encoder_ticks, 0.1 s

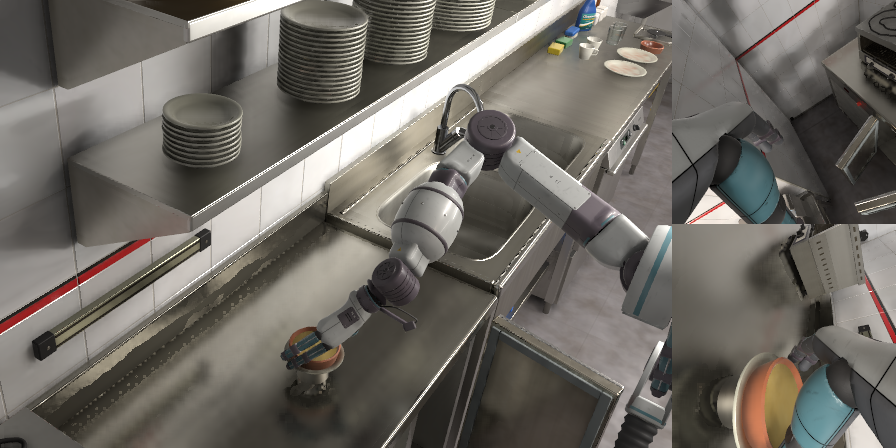R joints 67 114 -62 115 40 -44 41, 490 -802 82, -9 -57 -82, 98 -18 2, 119, tips 23 -24 147, 30 139 148, 6 139 149. L joints 155 -24 19 19 -17 -115 18, 778 -131 686, -17 0 -99, -99 0 17, 119, tips 21 14 152, 30 -130 154, 6 -130 154. Torso joints 399. Camera 1590 -178 1262, -73 -40 -55, -53 84 9
2813,3341,1347,3351,2499,1550,2512,119,23,-24,147,30,139,148,6,139,149,3807,1779,2262,2266,1849,739,2257,119,21,14,152,30,-130,154,6,-130,154,399

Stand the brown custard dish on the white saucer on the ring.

2813,3341,1347,3351,2499,1550,2512,119,22,-23,147,30,139,149,6,139,149,3807,1779,2262,2266,1849,739,2257,119,21,14,152,30,-130,154,6,-130,154,398
